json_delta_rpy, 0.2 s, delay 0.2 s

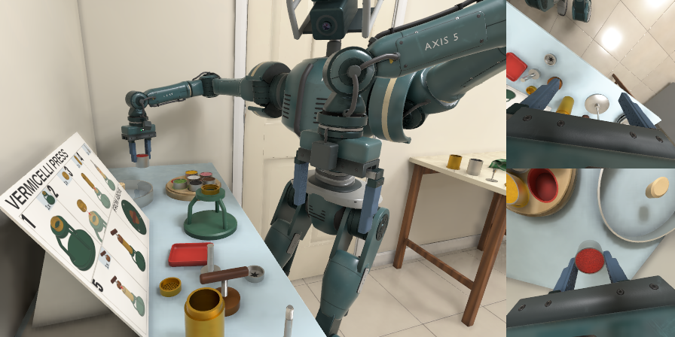R 357 -562 104, 0 -1 -100, 98 19 0, 47. L 386 262 216, 0 0 -100, 0 100 0, 110. Base. Camera 769 489 417, -65 -69 -31, -74 67 4

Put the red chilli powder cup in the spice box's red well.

{"right": {"position": {"x": -25.2, "y": 37.7, "z": -0.8}, "rotation": {"roll": 0.1, "pitch": 0.1, "yaw": 7.0}, "grip": 0.34}}
